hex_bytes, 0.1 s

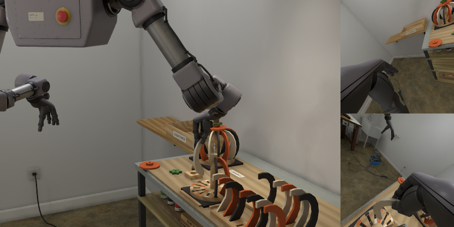R 117 455 1591, -7 100 5, -70 -8 71, 2, tips 14 39 124, 21 55 126, 5 56 125, -12 42 56, -28 40 51. L -526 438 1773, 0 100 0, -29 0 -96, 96, tips 15 12 123, 26 -105 124, 5 -106 125, -16 -106 122, -40 -102 103. Base. Camera 697, 0 21 98, 100 0 0

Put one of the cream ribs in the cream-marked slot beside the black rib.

84975D866807808702FFF800800800800800800800800800800800800800800800800800800800800800000800800800800800800800800800800800800800800800800800800
